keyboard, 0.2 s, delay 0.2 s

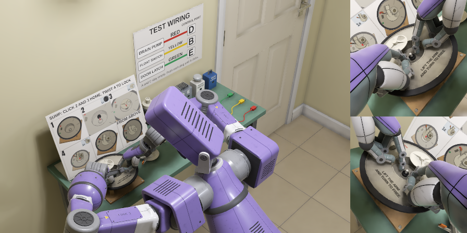R -183 1288 1220, 0 98 -19, -93 7 37, 0, tips 33 78 95, 29 109 122, 5 40 64, -10 38 59. L -264 1287 1143, 18 98 -1, 31 -7 -95, 0, tips 32 -78 94, 30 -111 121, 5 -40 64, -10 -37 58. Base. Camera 1337, -1 63 77, 100 1 0

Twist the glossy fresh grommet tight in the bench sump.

-
